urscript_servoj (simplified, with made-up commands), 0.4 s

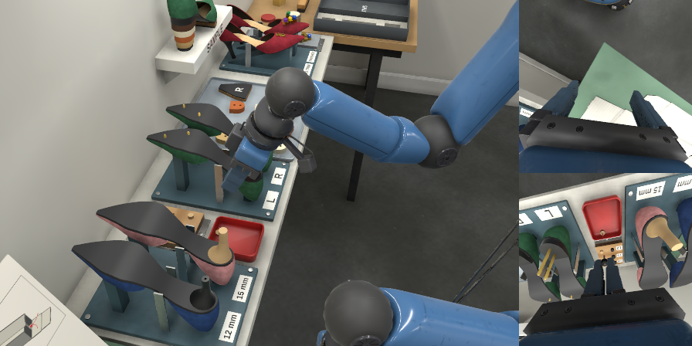R joints -7 24 100 -12 -102 24, 629 -193 146, 39 -16 -91, 38 93 0, 10. L joints -4 18 96 0 -114 4, 529 183 52, 0 0 -100, 0 100 0, 94. Torso joints 621. Camera 690 477 761, -12 -74 -66, -99 15 1
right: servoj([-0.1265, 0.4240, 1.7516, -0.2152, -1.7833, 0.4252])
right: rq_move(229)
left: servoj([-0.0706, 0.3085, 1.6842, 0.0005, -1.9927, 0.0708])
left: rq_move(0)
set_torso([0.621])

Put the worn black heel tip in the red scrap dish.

right: servoj([-0.1172, 0.3374, 1.6273, -0.2083, -1.5742, 0.4619])
right: rq_move(254)
left: servoj([-0.0712, 0.3080, 1.6854, -0.0002, -1.9931, 0.0711])
